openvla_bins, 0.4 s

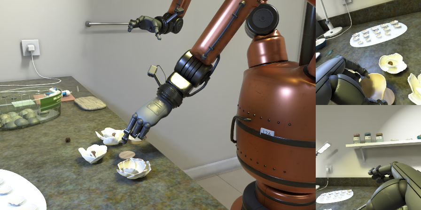R -40 -249 1004, -4 66 -75, -89 -37 -28, 81, tips 13 -10 103, 18 89 104, 3 90 105, -11 90 102. L -62 73 708, -46 75 48, 47 -25 85, 31, tips 12 -8 104, 12 -67 105, 5 -37 55, -8 -36 48. Camera 328, 0 -96 -28

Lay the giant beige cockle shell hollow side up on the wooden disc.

128 128 128 128 128 128 255 128 128 128 128 128 128 128 128 128 128 128 128 116 150 140 128 128 128 51 128 128 128 128 128 128 128 128 128 128 128 128
